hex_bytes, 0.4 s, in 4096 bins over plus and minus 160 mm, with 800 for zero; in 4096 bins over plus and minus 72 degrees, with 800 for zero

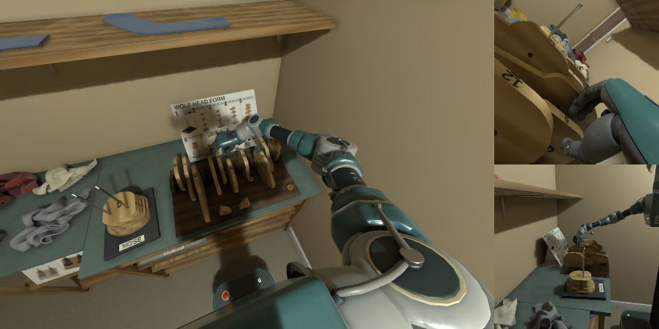R -128 580 491, -44 89 5, -86 -41 -32, 33, tips 15 23 124, 24 71 125, 6 71 125, -10 40 66, -21 39 60. Base. Head -20 53. Camera 719, 0 80 59, 100 0 0

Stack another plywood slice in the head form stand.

81A7E98927FE7F6807C5E8008558008007B48018007B4801800800800800800800800800800800800
